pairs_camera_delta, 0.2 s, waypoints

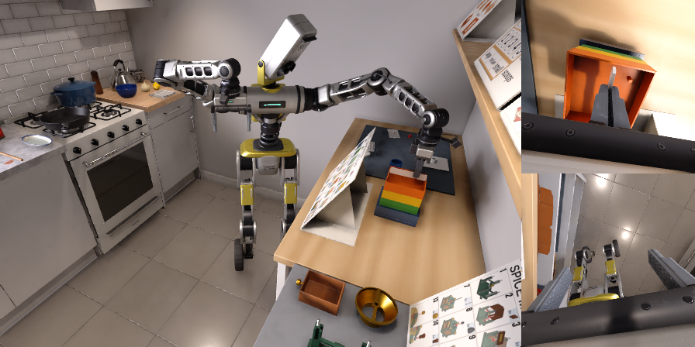R -104 -167 1103, 0 85 53, -100 3 -6, 110. L 558 -1 1079, 0 84 54, -47 47 -75, 3. Base. Camera 1632, 0 -85 -53

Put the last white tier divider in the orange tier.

R: position x=+0 y=+0 z=+0 | L: position x=+1 y=+3 z=+3 grip=-2 | base forward=+0 left=+0 turn_left=+0.0
